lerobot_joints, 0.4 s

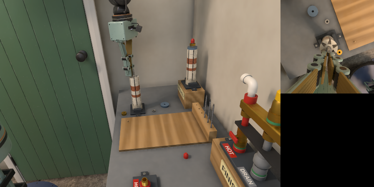R joints -22 42 112 -1 26 53, 694 268 221, 1 -1 -100, -50 -87 0, 3. Torso joints 220. Base. Camera 737 -580 534, 0 89 -46, 100 -5 -9
{"j1.pos": -22.2, "j2.pos": 41.9, "j3.pos": 112.0, "j4.pos": -1.2, "j5.pos": 26.0, "j6.pos": 53.0, "grip.pos": 2, "t1.pos": 220.3, "forward.pos": 0.0, "left.pos": 0.0, "turn_left.pos": 0.0}

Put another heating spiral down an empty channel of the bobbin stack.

{"j1.pos": -22.2, "j2.pos": 41.9, "j3.pos": 112.0, "j4.pos": -1.2, "j5.pos": 26.0, "j6.pos": 53.0, "grip.pos": 10, "t1.pos": 220.3, "forward.pos": 0.0, "left.pos": 0.1, "turn_left.pos": 0.0}
